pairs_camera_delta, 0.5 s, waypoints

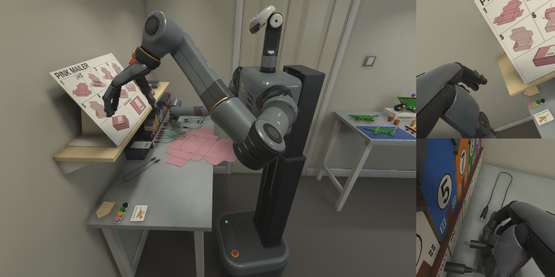R -301 -137 1642, -41 81 43, 25 -36 90, 0, tips 17 33 108, 25 54 109, 6 45 63, -14 43 57. L -215 -91 585, 0 86 51, 99 -8 13, 96, tips 17 13 122, 29 -106 123, 6 -107 125, -18 -107 121. Base. Camera 743, 0 -86 -51

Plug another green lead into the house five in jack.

R: position x=-19 y=+1 z=+1 rotation rx=+0.1 ry=+1.0 rz=+1.2 thumb thumb_x=+2 thumb_y=+5 thumb_z=-2 index index_x=+0 index_y=-5 index_z=-3 middle middle_x=+0 middle_y=+0 middle_z=+0 ring ring_x=+0 ring_y=+0 ring_z=+1 | L: position x=+0 y=+0 z=+0 rotation rx=+0.0 ry=+0.6 rz=+0.3 | base forward=+0 left=+0 turn_left=+0.0
